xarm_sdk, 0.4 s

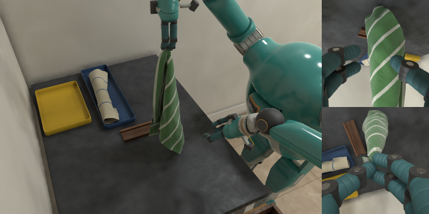R 499 -104 485, 0 0 -100, 27 96 -1, 0, tips 0 -7 145, 12 4 147, -12 0 145. L 401 45 217, 24 -67 -71, 94 34 0, 36, tips 0 27 145, 12 -26 147, -12 -26 147. Base. Camera 833 576 932, -31 -67 -67, -91 42 0
right.set_servo_cartesian([499.0, -104.5, 484.7, -179.7, -0.1, 164.5])
right.set_gripper_position(0)
right.move_thumb(0.0, -7.2, 145.0)
right.move_index(11.5, 4.3, 146.9)
right.move_middle(-11.5, 0.3, 145.4)
left.set_servo_cartesian([401.0, 44.9, 217.2, -179.8, 45.2, 109.9])
left.set_gripper_position(240)
left.move_thumb(0.0, 26.9, 145.5)
left.move_index(11.5, -25.8, 146.7)
left.move_middle(-11.5, -25.7, 146.8)
base.move(0.0, 0.0, 0.0)

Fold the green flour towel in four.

right.set_servo_cartesian([499.0, -104.5, 484.8, -179.7, -0.1, 164.5])
right.move_thumb(0.0, 0.0, 141.8)
right.move_index(11.5, -3.6, 143.7)
right.move_middle(-11.5, -3.1, 144.0)
left.set_gripper_position(242)
left.move_thumb(0.0, 27.0, 145.4)
left.move_index(11.5, -25.9, 146.6)
left.move_middle(-11.5, -26.5, 146.1)
base.move(0.1, 0.0, 0.0)
